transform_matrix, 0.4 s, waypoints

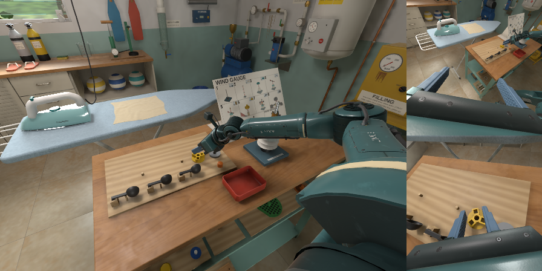R 574 -355 67, 65 26 -71, 38 -93 1, 36. L 370 389 391, 57 -62 -53, -77 -63 -9, 110. Base. Head -35 36. Camera 101 -50 533, 67 -46 -58, -57 -82 0
right matrix: 0.661 0.375 0.650 0.574 0.272 -0.927 0.258 -0.355 0.700 0.006 -0.714 0.067; gripper: 0.036
left matrix: 0.282 -0.771 0.571 0.370 -0.462 -0.631 -0.623 0.389 0.841 -0.088 -0.534 0.391; gripper: 0.110
base: 0.000 0.000 0.000
head: -0.609 0.623

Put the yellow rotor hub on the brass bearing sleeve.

right matrix: 0.663 0.367 0.653 0.594 0.267 -0.930 0.252 -0.347 0.700 0.007 -0.714 0.031
left matrix: 0.282 -0.771 0.571 0.370 -0.462 -0.631 -0.624 0.389 0.841 -0.088 -0.534 0.391
